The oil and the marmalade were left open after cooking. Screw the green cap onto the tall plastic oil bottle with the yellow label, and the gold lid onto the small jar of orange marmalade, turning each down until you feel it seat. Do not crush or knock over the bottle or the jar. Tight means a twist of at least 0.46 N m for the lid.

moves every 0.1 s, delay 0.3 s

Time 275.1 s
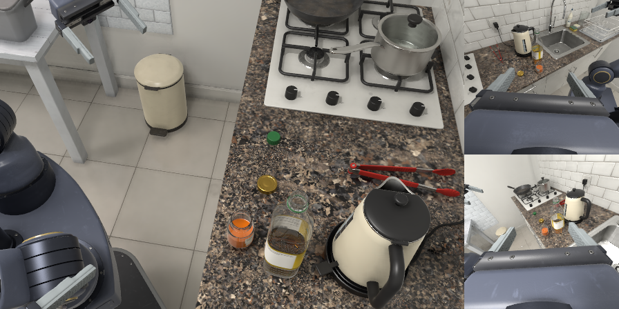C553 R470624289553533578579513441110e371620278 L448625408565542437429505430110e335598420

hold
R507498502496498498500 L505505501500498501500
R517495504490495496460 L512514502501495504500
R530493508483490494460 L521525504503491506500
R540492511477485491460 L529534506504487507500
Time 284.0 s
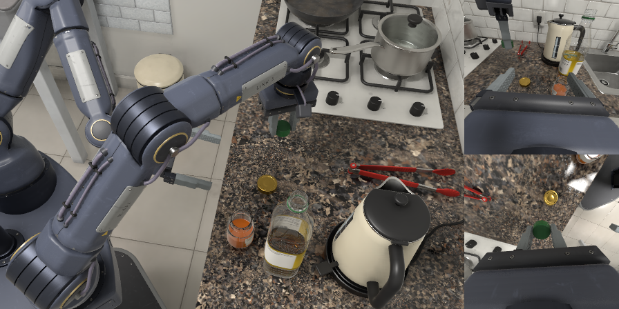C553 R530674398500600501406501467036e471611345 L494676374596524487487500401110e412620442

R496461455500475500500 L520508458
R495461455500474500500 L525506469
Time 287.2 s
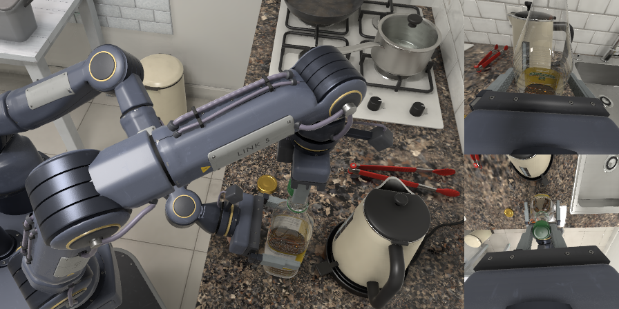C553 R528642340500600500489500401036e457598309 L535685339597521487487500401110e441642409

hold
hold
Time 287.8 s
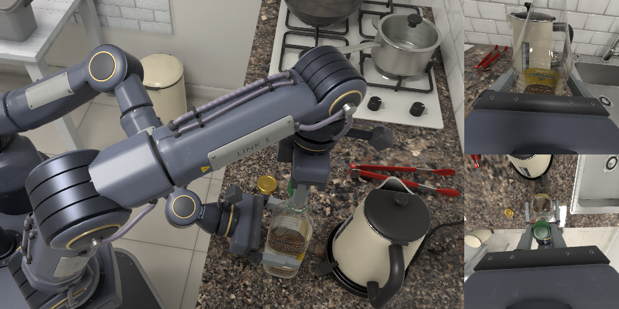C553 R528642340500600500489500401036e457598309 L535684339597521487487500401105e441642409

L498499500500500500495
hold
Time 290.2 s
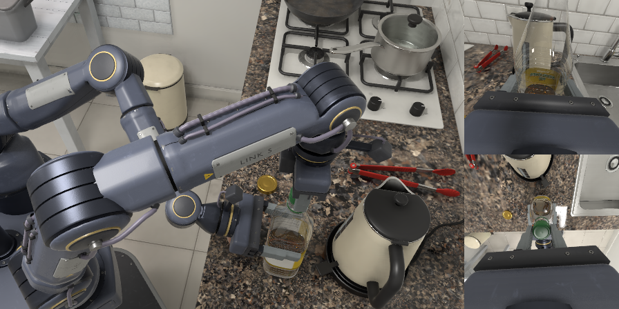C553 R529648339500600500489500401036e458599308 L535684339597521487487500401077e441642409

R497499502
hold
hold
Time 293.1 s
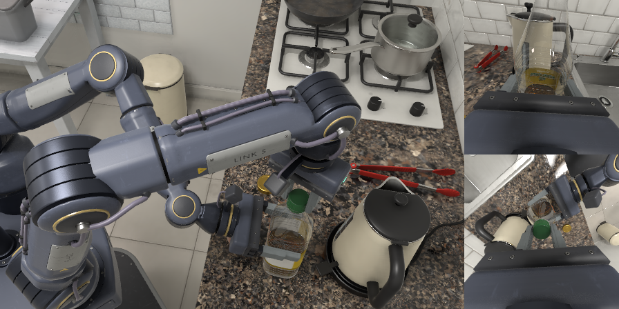C553 R529652339500600500426500567036e455597313 L535684339597521487487500401077e441642409

R498501500500551500500
R498501500500551500500
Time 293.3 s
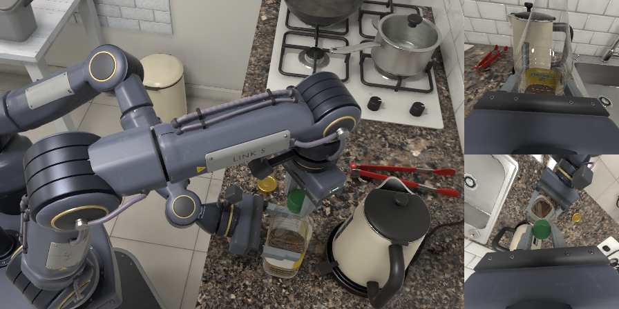C553 R529652339500600500457500590036e455597314 L535684339597521487486500401077e441642409

R498501501500552500500
R498501501500552500500
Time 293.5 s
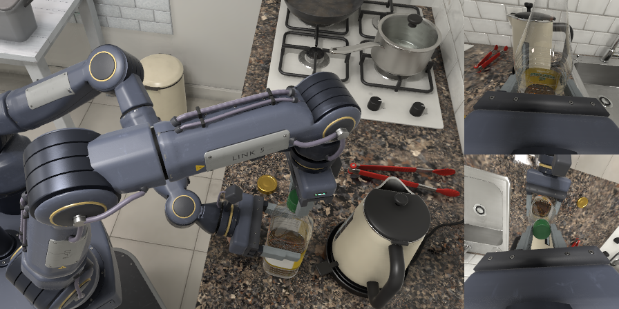C553 R529652339500600500494500600036e455597315 L535684339597521487486500401077e441642409

R498501500500552500500
R498501500500551500500
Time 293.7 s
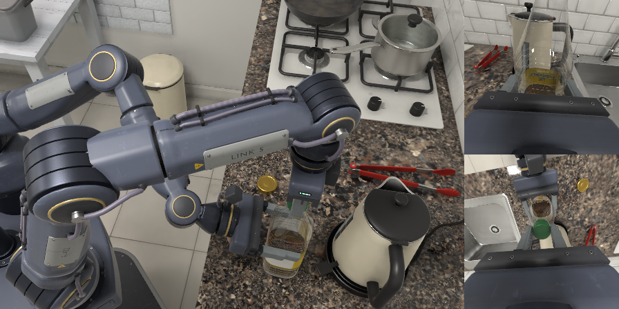C553 R529652339500600500531500595036e454597316 L535684339597521487486500401077e441642409

R498501501500552500500e499500512
R498501501500551500500
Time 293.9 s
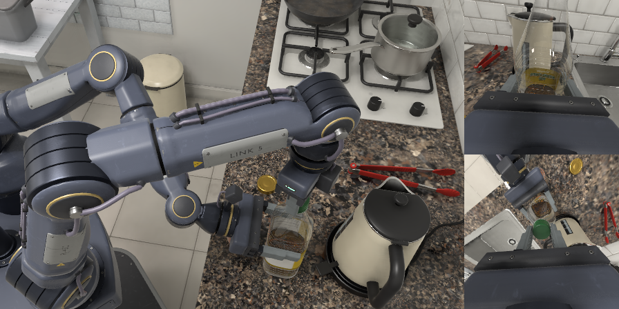C553 R529652339500600500565500576036e454596317 L535684339597521487486500401077e441642409

R498501501500545500500
R498501500500539500500
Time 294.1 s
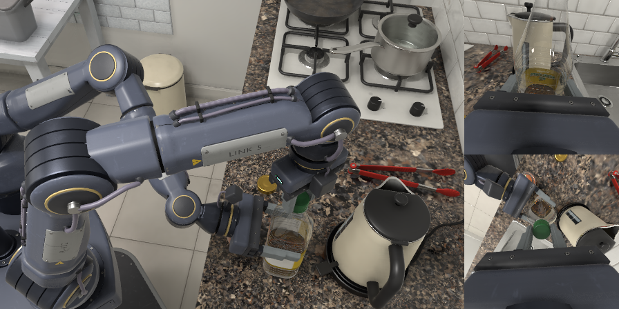C553 R529652339500600500589500546036e454596318 L535684339597521487486500401077e441642409

R499501500500533500500
R499500500500526500500
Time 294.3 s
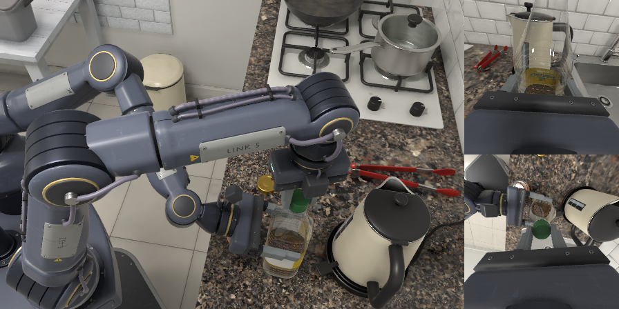C553 R529652339500600500599500511036e453596321 L535684339597521486486500401077e441642409

R499500500500516500500
R498500500
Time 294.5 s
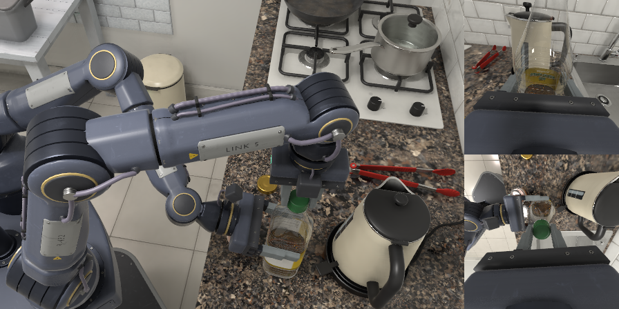C553 R529652339500600500599500486036e453596322 L535684339597521484484500401077e441642410

R498500500500505500500
hold
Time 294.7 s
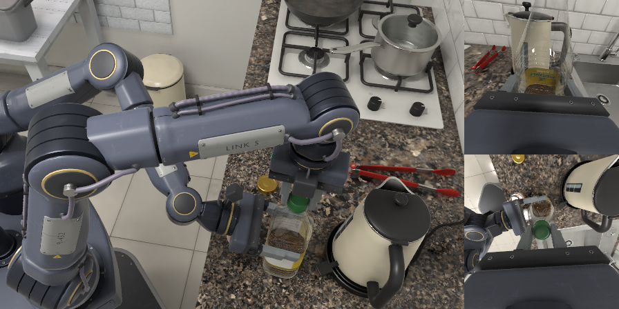C553 R529652340500600500596500473036e453596323 L535684339596521484483500401077e441642410

R498500500500504500540 L499499501500496500533
R498500500500504500540
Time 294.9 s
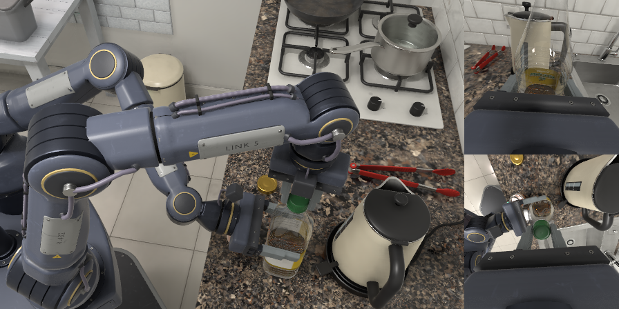C553 R529652340500600500596500471035e452596323 L535684339596521484483500401077e441642410

R498500500500504500540
R498500500500504500540
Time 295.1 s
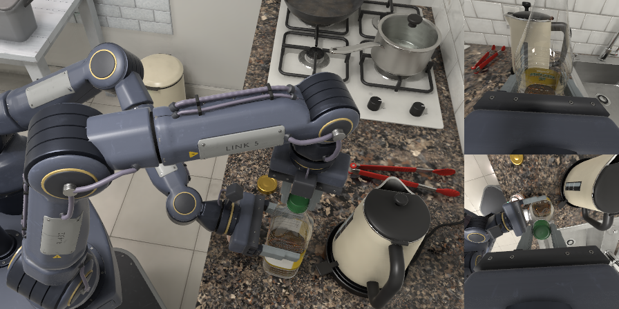C553 R529652340500600500596500471035e452596323 L535684339596521484483500401077e441642410

R499500501500503500528
hold
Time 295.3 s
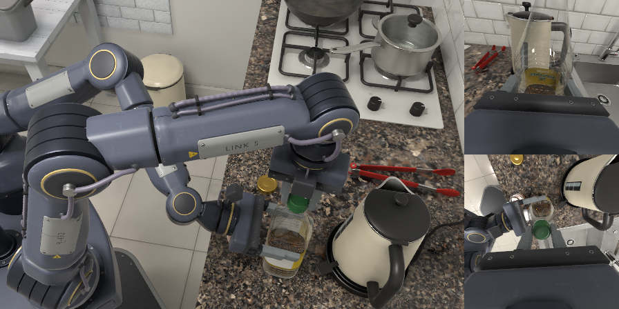C553 R529652339500600500595500470042e452596323 L535684339597521484484500401078e441642410

R498499501
hold
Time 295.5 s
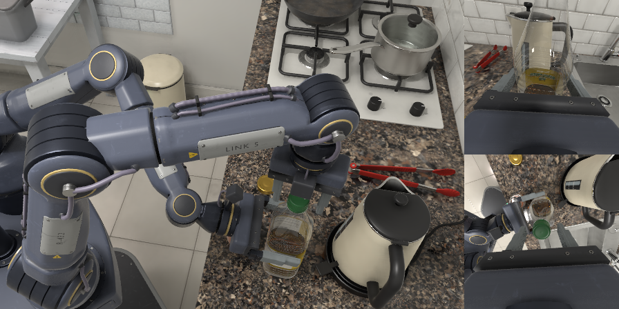C553 R529652339500600500595500468071e452596323 L535684339597521486486500401106e441642409

R498497500 L496499501
R498487500500499500500 L487498503
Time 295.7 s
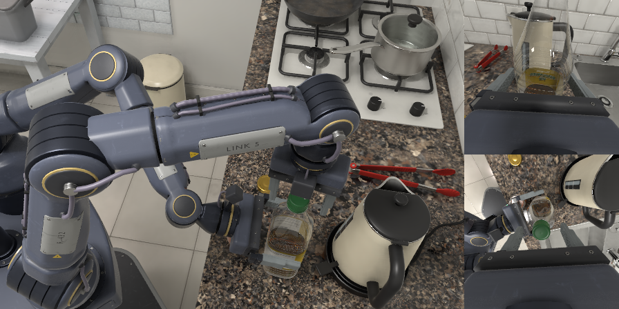C553 R529653339500600500594500467077e453596324 L535684339597521487487500401110e441642409

R496477502500496499500 L476497505
R489474509501485496500 L462497507
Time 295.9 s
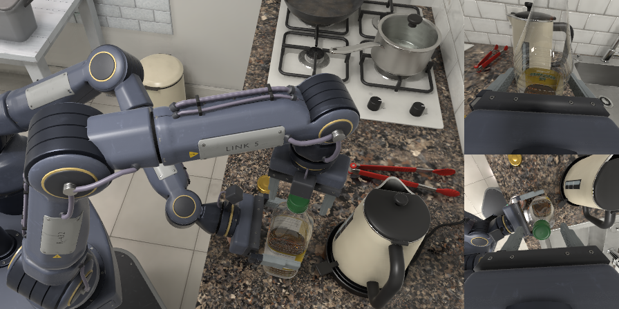C553 R529652339500600500594500467077e452596324 L535684339597521487487500401110e441642409

R480477515502472492500 L452498510
R473486519501461489500 L446503516500502499500e489484520
